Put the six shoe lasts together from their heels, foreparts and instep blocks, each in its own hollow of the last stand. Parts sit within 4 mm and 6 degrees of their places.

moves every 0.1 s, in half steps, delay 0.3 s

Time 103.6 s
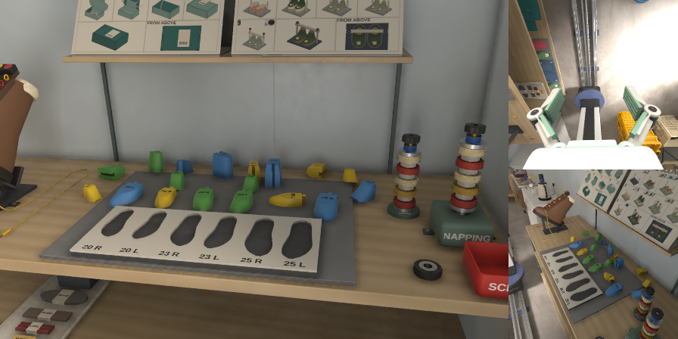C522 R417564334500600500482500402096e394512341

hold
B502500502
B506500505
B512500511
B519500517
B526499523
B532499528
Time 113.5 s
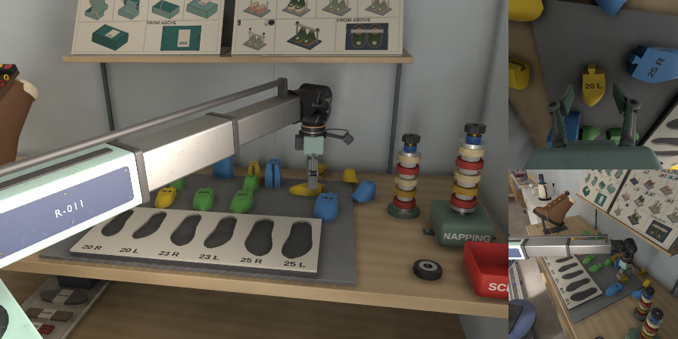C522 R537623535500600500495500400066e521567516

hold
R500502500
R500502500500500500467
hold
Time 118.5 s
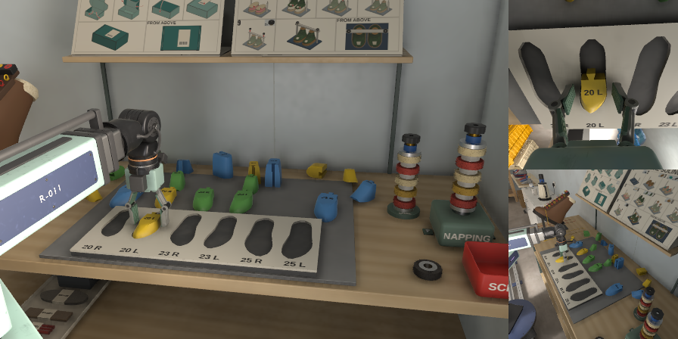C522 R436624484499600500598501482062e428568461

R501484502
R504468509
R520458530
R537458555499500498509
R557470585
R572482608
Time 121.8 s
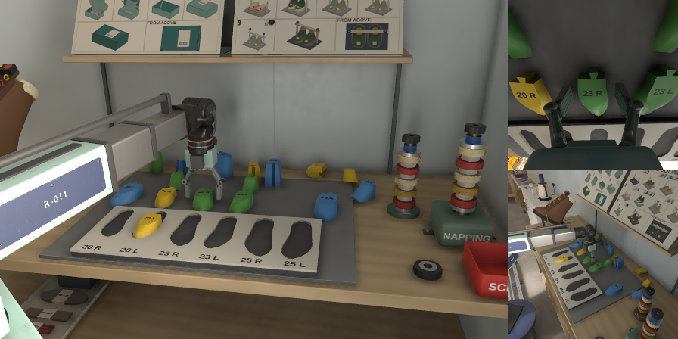C522 R464627525500600500598500482072e453571502

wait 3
R499474488
R495450471
R491438442
R487446414
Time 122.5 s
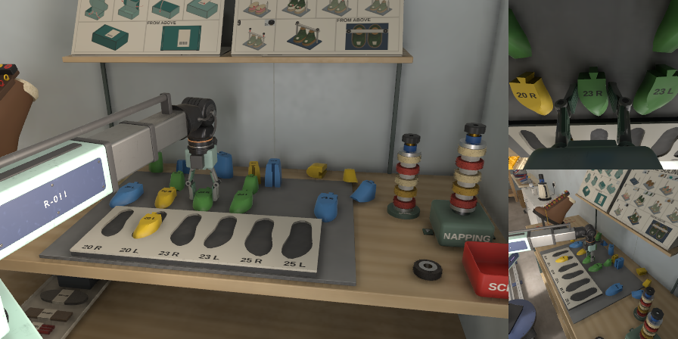C522 R464627525500600500598500482050e453571502

R485466391
R482482378
R482496371498498501500
R481508369
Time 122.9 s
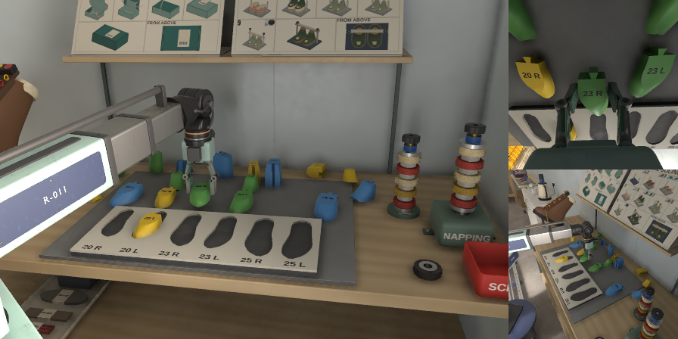C522 R463619518500600500598500482050e452564495

R481516373
R482520383
R487520407
R490518434
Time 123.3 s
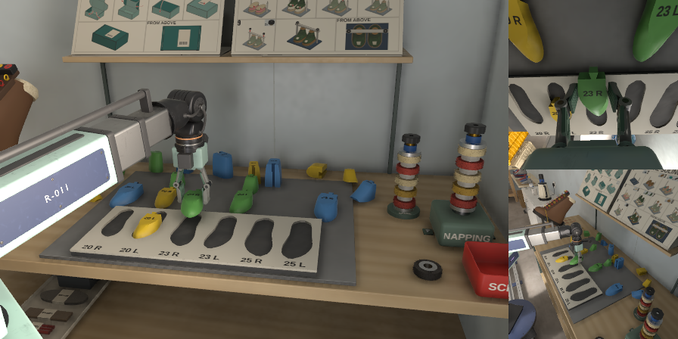C522 R460617497500600500599500483050e449563475

R495512464
hold
hold
hold
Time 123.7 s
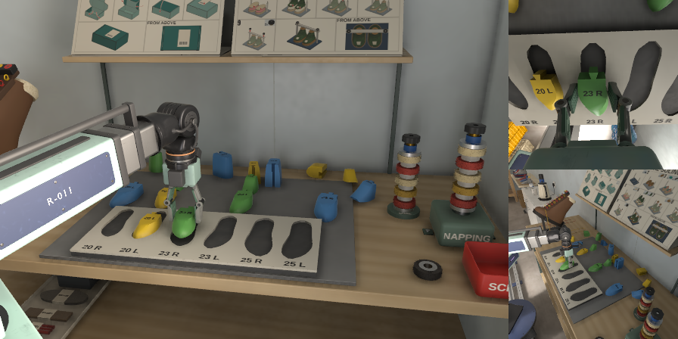C522 R458620481500600500599500483050e446566459

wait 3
R500504497
R500510497
R500514497
R500514500500500500517
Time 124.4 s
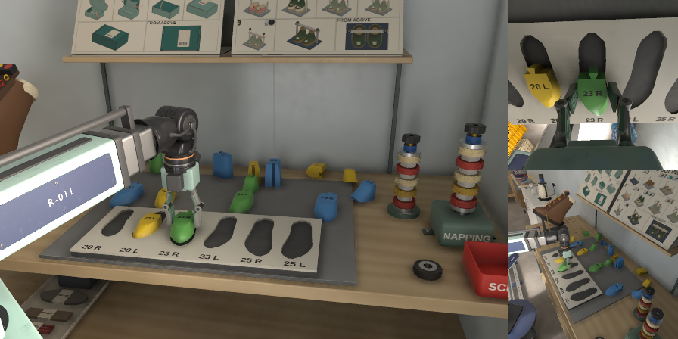C522 R458621479500600500599500483050e445566457

R500512500
hold
hold
hold
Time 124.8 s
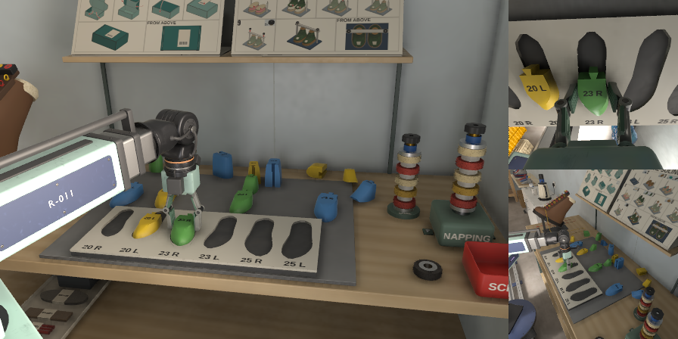C522 R458623478500600500599500483050e445568457

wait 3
R496476511500502500500
R489454526
R480446553500504500500
R470454576500504500500
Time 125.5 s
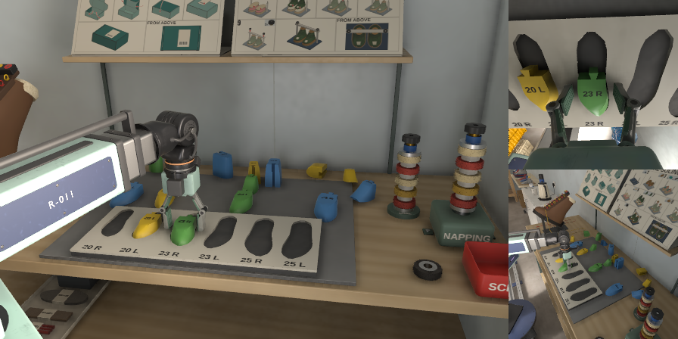C522 R458624478500600500599500483067e445569457

R462470599500506500500
R456484611500506500500
R453496616500508500500
R452506619500508500500
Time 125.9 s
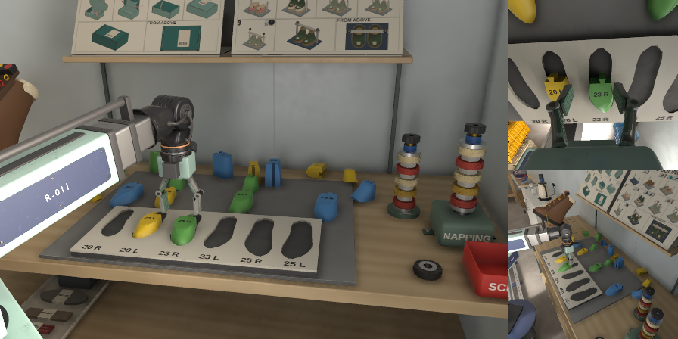C522 R454616487500600500598500481067e444563463

R452512619501508502500
R454516618501506502500
R455520612501506502500
R457522606502506499500
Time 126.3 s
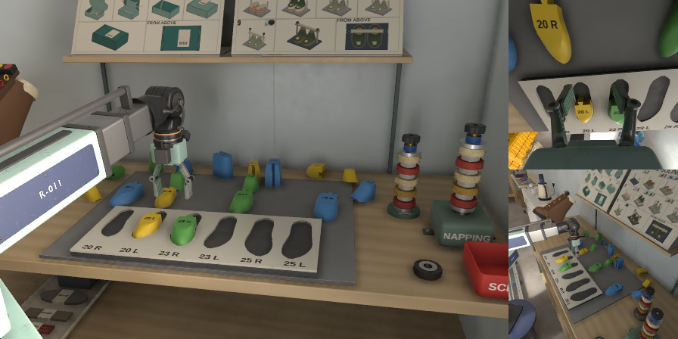C522 R447615506500600499597500477067e438561481

R466520584
R476516561502504499500
R487510532
R494506515
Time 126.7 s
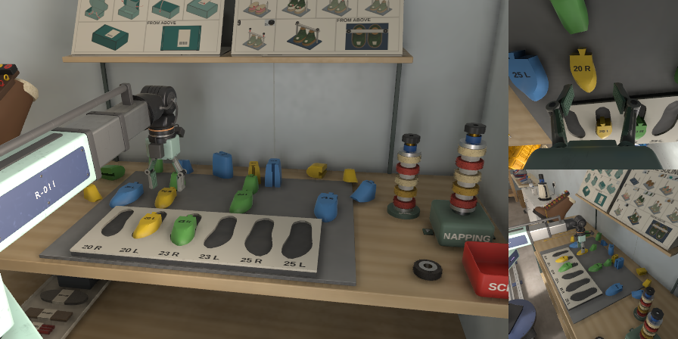C522 R439619524500600500596500473067e433563498

hold
hold
hold
hold
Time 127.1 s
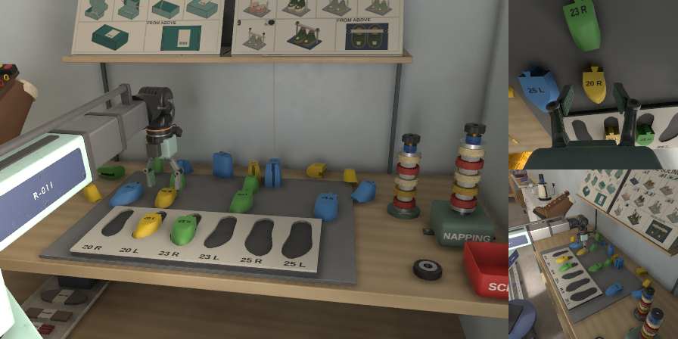C522 R437620529500600500596500472067e430565505

hold
R503510500
R503522500
R504530499
R503530500
R503524500
R500518500
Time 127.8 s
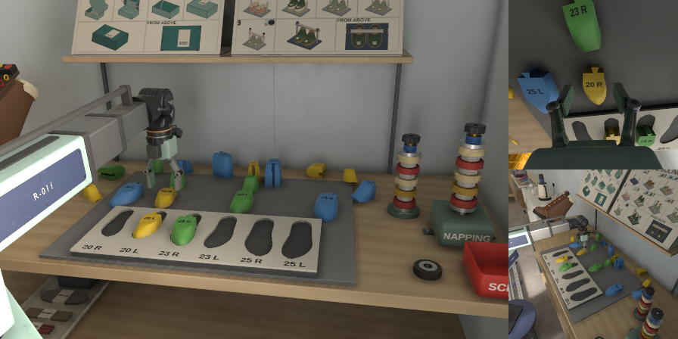C522 R437622529500600500596500472067e430566505

R500512500
hold
hold
R500500500500500500466
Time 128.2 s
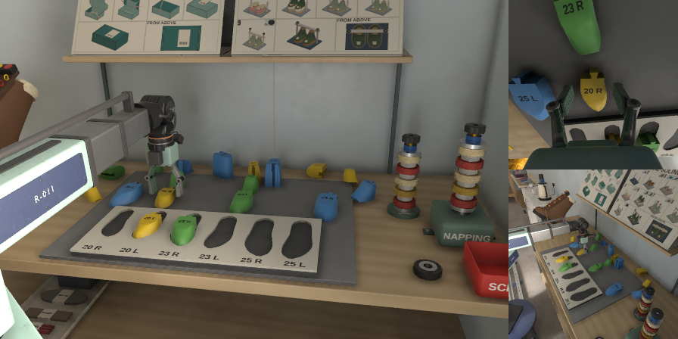C522 R437626529500600500596500472067e431570505

R500500500
hold
hold
hold
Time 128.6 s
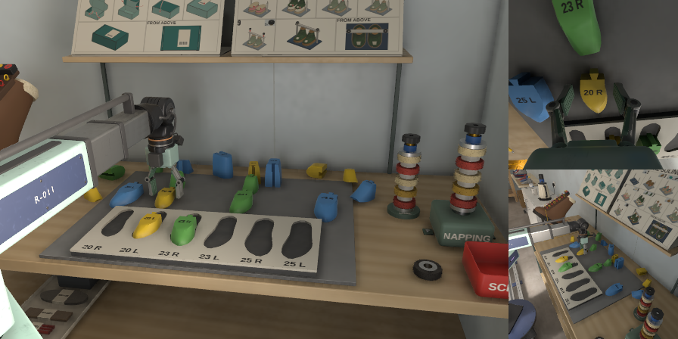C522 R437627529500600500596500472067e431571505

R500502500
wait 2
R494476489
R486454475
R471440449500496500500
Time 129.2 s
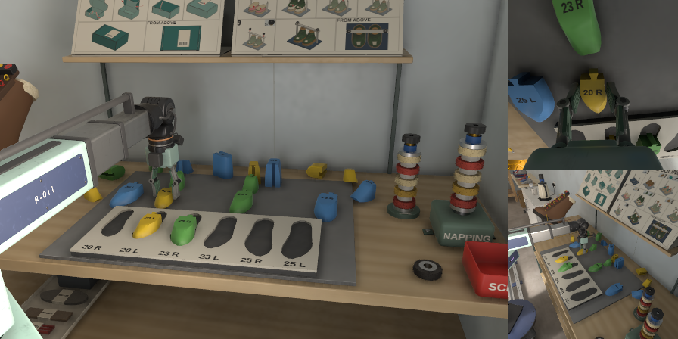C522 R437627529500600500596500472044e431571505

R457444424500494500500
R446460403498492501500
R436476390498492501500
R434494384498490501500
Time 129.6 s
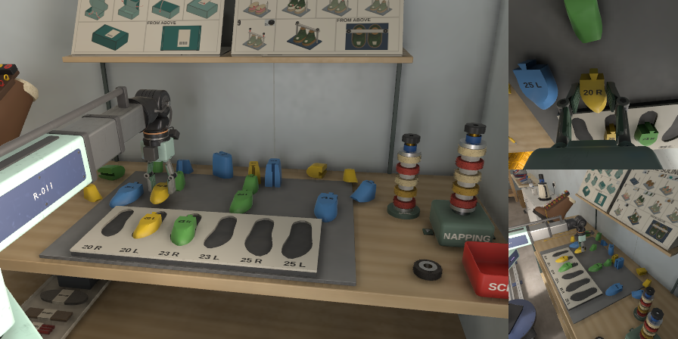C522 R435620525500600501596500473044e429566502

R434508384498490501500
R437516387500490500500
R441520396501492502500
R454520417
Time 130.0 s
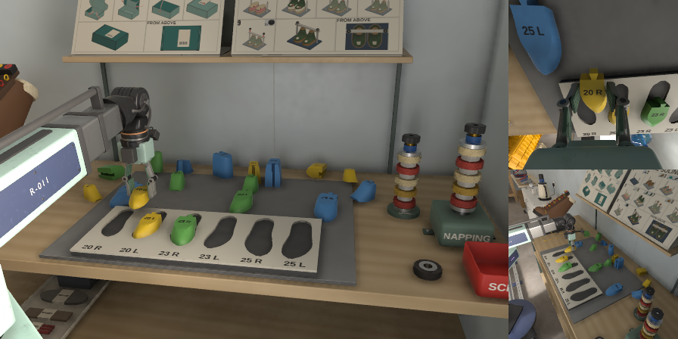C522 R425616507500600500598500478044e421562485

R468518441498496501500
R481514469
R492508486
hold
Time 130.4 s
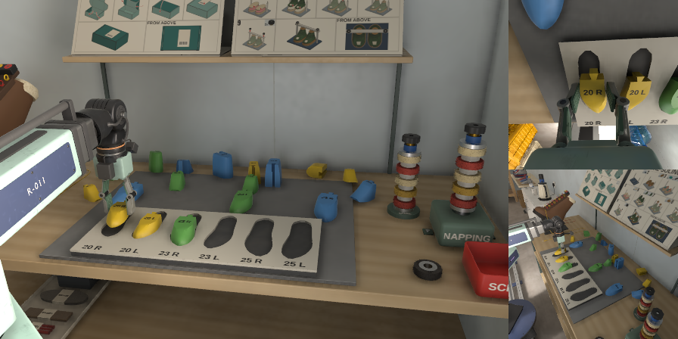C522 R416619491500600501598500482044e412565468

hold
hold
hold
hold
R500504500
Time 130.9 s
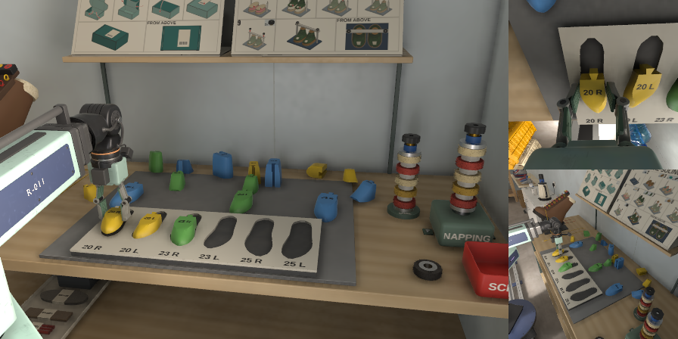C522 R415621488500600500599500483044e411566464

R501510502501498502500
R500516503
R500516500500500500518
R500512500500500500500
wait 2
